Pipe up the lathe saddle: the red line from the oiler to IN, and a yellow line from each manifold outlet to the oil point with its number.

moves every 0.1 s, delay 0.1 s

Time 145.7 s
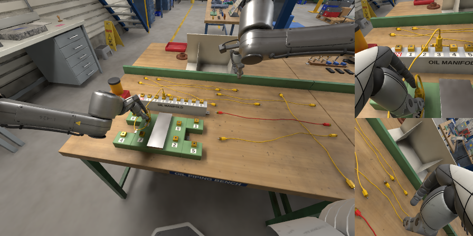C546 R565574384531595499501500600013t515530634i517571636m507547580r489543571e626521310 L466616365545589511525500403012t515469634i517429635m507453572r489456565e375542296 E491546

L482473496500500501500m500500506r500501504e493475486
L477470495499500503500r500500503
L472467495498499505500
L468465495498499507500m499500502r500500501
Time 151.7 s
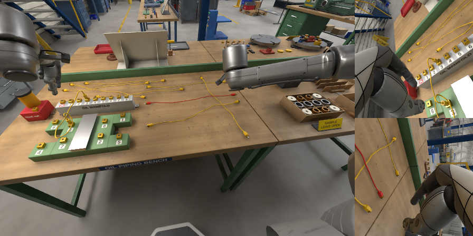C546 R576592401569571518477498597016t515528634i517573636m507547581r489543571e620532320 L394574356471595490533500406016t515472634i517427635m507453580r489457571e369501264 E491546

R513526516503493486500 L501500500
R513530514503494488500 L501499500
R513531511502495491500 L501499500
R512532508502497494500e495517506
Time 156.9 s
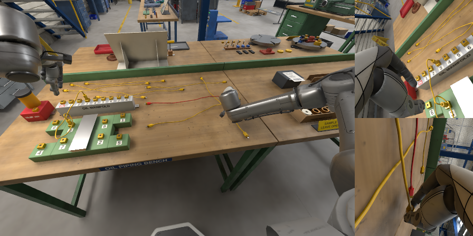C546 R589629411579554529465500594001t516538635i518562636m507548568r489546561e617555325 L395575357471595490532500405016t515472634i517427635m507453580r489457571e369501265 E491546

R491478498494498512500t502520493i502482493e507478494
R490480498492498515500t502519493e507479493
R489482497492498517500t503523491i503477490m500500501e509483491
R489482497492498517500t503527489i505474488
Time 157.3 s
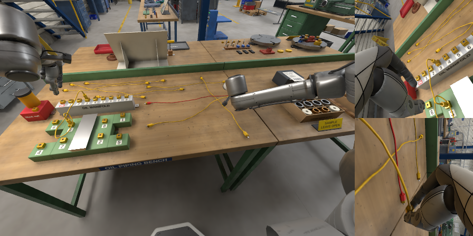C546 R584620410566571525463503593002t516538635i517562636m507549567r489546560e621545322 L395575357471595490532500405016t515472634i517427635m507453580r489457571e369501265 E491546

R489482498492498517500t504530487i506471486
R489483498492498517500t504534485i506468484
R488483498492498517500t505537483i508465481
R489484498491498516500t505538481i508463479 L502500499
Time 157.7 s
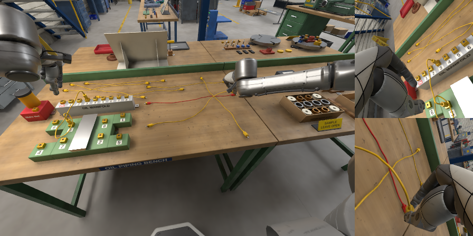C546 R578614409545588517459504591001t516538635i517562636m507549568r489546560e624539317 L395575357471595490532500405016t515472634i517427635m507453580r489457571e369501265 E491546

R490485498492498516500t505535484i507466482 L506502500500500501500
R491487498492498516500t505538481i508464479 L514506500499500504500
R491489499492498516500t504535484i507466482 L526510501497499507500
R492491500492498516500t504531486i506470485e496493502 L537515503496499510500
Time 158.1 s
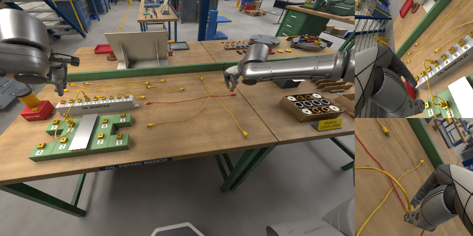C546 R573609409522597506455505589001t517538635i517562636m507549568r489546560e626534315 L399577357467594489532500405016t515472634i517427635m507453580r489457571e371501268 E491546

R493494501492498516500t504530487i506471486e496495503 L546520504495499513500e546493553
R493494501493498515500t504532486i506470485e495499504 L551522504495499514500e556495557
R493494500493499515500t504535484i507467483 L552521504495499514500e562501556
R492494500492499515500t503528488i505473487m500500499 L551522503495499514500e565507552
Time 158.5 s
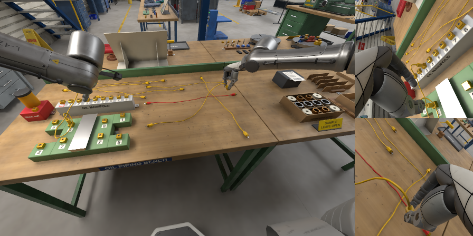C546 R568606409500600495451504587001t516538635i517562636m507549568r489546560e625532315 L418585359450585481534499406016t515472634i517427635m507453580r489457571e389497289 E491546

R492495500492498515500t502520493i503481492r499501499 L551523503495499514500e568513548
R491495500492498515500t502523492i504478491r500501500 L550523503495499514500e570519542
R491495500492498515500t502521493i504479492 L550523504494499514500e571525536
R491494499493498515500t502519494i503481493r500500501 L550523504495499514500e570530530
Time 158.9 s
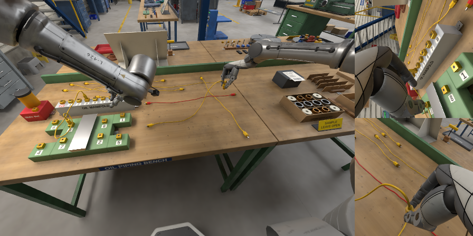C546 R564604409477596483448503585001t516538635i519562636m507549567r489547559e624535317 L439595361434570474536500407016t515472634i517427635m507453580r489457571e418502309 E491546

R490494499493498514500t502521492i501479491m500500501 L549524503495500513500e568535524
R490494498494499512500t503521492 L546527504496500511500e562538518
R490493497495499509500t502520493i503481492 L541530506497500508500
R491493497497499506500t502520493i503482493 L535531507499500505500
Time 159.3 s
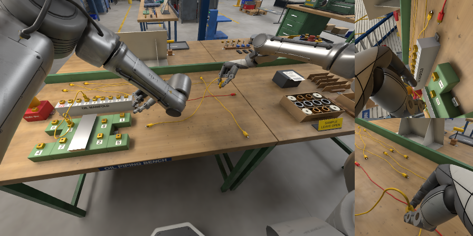C546 R559602408460588474446500584002t516538635i517562636m507549567r489547560e622541319 L460606363422554468537499407016t515472634i517427635m507453580r489457571e446516319 E491546

R492494496t502520493 L528532507
R493494496t502520493 L520526507
R495495497t502520493 L513517505500501500500
R497497497t502519493 L506509502
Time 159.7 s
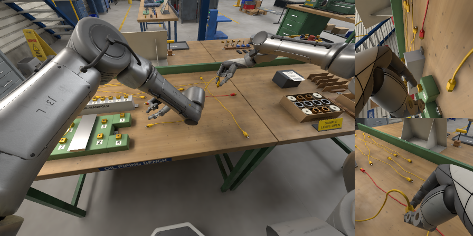C546 R556600407457586472445500584002t516538635i517562636m507549568r489547560e621542319 L471618366420551468538500407016t515472634i517427635m507453580r489457571e461532322 E491546

R498498498t502519493 L502503500
Rt502519493
Rt502520493
Rt502520494
Rt502519494
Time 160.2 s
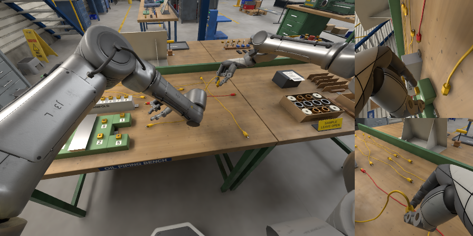C546 R556600407457586472445500584002t516538635i517562636m507549568r489547560e621541319 L473620367420551468537500407016t515472634i517427635m507453580r489457571e463535322 E491546

Rt502520493
Rt502520493 L498499499
R498498498t502520493
Rt502519493
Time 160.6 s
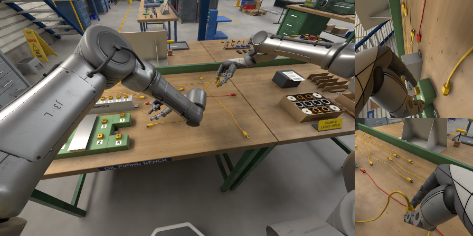C546 R556600407457586472445500584002t516538635i517562636m507549568r489547560e621541319 L472620367420551468537500407016t515472634i517427635m507453580r489457571e463535322 E491546

Rt502519493
Rt502519493
Rt502519493 L499500498t500499500i500501500
Rt502519494 L497506497t500497500i500502500
Rt502519494 L495514496t501489497i501511497m500500498r500500498
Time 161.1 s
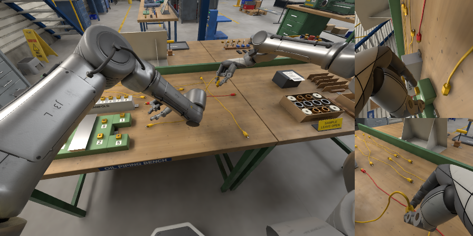C546 R556600407457586472445500584002t516538635i517562636m507549568r489547560e621541319 L472620367420551468537500407015t515472634i517427635m507453580r489457571e463535322 E491546

Rt502519494 L494523494501501499500t500499500i499502500m499500500r500500501e501516502
Rt502520493 L493528494501502499500t500493498i501507498m500500499r500500499e502519502
Rt502520493 L495525495t499505502i499496502m500500501r500500501
Rt502520493 L498519497t499504501
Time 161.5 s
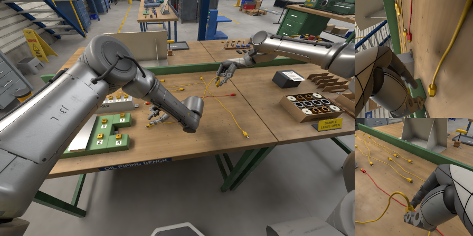C546 R556600407457586472445500584002t516538635i517562636m507549568r489547560e621541319 L470629366420552469536500407007t516466633i517433634m507453580r489457571e463540323 E491546

Rt502520493 L499512499500500500500i499495501
Rt502520493 L499508499
R499499498t502520493
Rt502520493i503481493 L500502498
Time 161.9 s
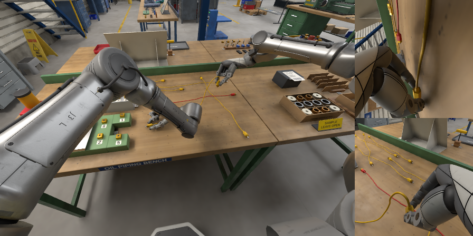C546 R556600407457586472445500584002t516538635i517562636m507549568r489547560e621541319 L470635365420551470536500407012t515470634i516430635m507453580r489457571e463545323 E491546

Rt502520493
Rt502519493
Rt502519493 Lt500499500i500501500
Rt502519493 Lt501496500i501504500
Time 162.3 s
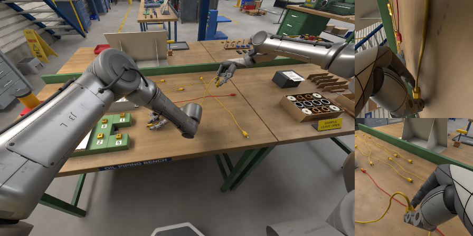C546 R556600407457586472445500584002t516538635i517562636m507549568r489547560e621541320 L470635366420551470536500407012t515469634i516429635m507453580r489457571e464546324 E491546

Rt502519493
Rt502519494 Lt501495500i501505500
Rt502519494 Lt501494500i501506500
Rt502519493 Li501507500
Rt502519493 Lt501493499i501509499
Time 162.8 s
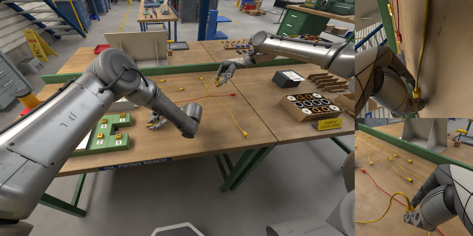C546 R556600407457586472445500584002t516538635i517562636m507549568r489547560e621541320 L470635366420551470536500407011t515469635i516430636m507453580r489457571e464546324 E491546

Rt502519493 Lt501492499i501510499
Rt502519493 Lt501492499i501511499
Rt502519494 Lt501493499i501511498
Rt502519494 Lt502492499i502511498
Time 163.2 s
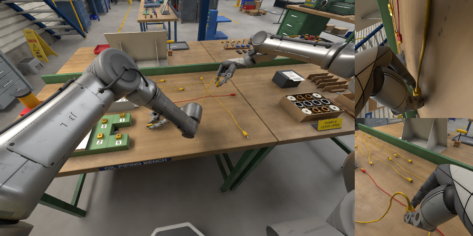C546 R556600407457586472445500584002t516538635i517562636m507549568r489547560e621541320 L470635366420551470536501407006t516466635i516434637m507453580r489457571e464546324 E491546

Rt502519494 Lt501490497i502513496
Rt502519493 Lt502480493i504523491m500500497r500500497
Rt502519493 Lt503470488i506532486
Rt502519493 Lt504469487i507534484m500500496r500500497
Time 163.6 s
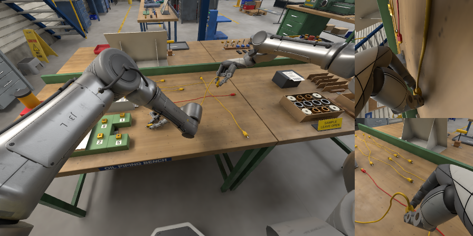C546 R556600407457586472445500584002t516538635i517562636m507549568r489547560e621541320 L470635366420551470536501407003t516464635i517437637m507453579r489457570e464546324 E491546

Rt502519493 Lt504470487m500500497r500500497
Rt502519493 Lt503470487m500500497r500500497
Rt502519494 Lt503471488m500500497r500500497
Rt502519494 Lt503471488m500500497r500499497
